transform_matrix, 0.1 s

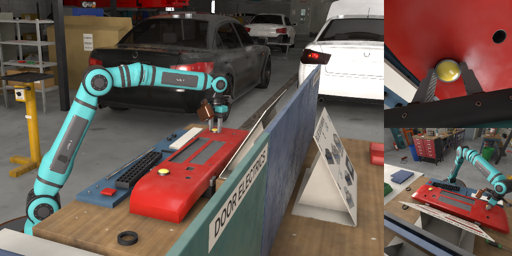R 616 585 78, 0 0 -100, 95 -31 0, 42. Camera 1330 -1112 619, -43 86 -28, 89 45 2
matrix: 0.310 0.951 0.000 0.616 0.951 -0.310 -0.003 0.585 -0.003 0.001 -1.000 0.078; gripper: 0.042

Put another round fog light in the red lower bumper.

matrix: 0.310 0.951 -0.001 0.616 0.951 -0.310 -0.004 0.585 -0.004 0.001 -1.000 0.076; gripper: 0.056
